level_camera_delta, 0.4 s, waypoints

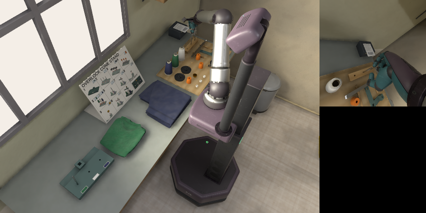R 232 1153 1572, -1 100 6, -17 -6 98, 11, tips 18 29 106, 17 65 108, 7 44 74, -10 40 66, -21 39 59. Base. Camera 1363, 1 79 61, 100 -1 0

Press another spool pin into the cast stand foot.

R527543567501508500500t500499501i500501500m500500499r500500500l500501499 B500500500
